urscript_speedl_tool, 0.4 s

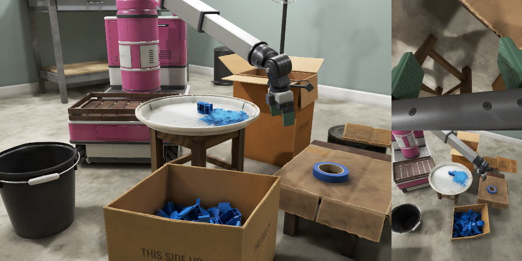R 304 358 1179, 17 98 9, 20 6 -98, 94. Camera 733, 0 33 95, 100 1 0

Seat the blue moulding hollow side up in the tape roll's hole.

speedl(in_tool([-0.153, -0.135, -0.114, 0.10, 0.22, -0.39]), a=5)
rq_move(1)
